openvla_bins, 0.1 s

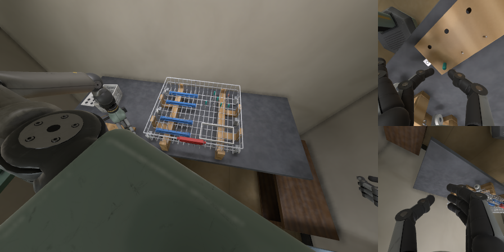R 617 193 428, -13 -13 98, -91 41 -7, 25, tips 0 -22 145, 23 20 147, 0 21 146, -23 20 147. L -389 0 781, 6 59 80, -57 -64 52, 27, tips 0 23 145, 23 -102 129, 0 -21 146, -23 -103 129. Base. Camera 733, 0 -53 -85

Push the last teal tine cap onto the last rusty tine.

128 128 128 128 128 128 51 128 128 128 128 128 128 128 128 128 128 128 128 128 131 133 127 128 128 46 128 126 128 128 128 128 128 130 127 128 128 128 128 128 128
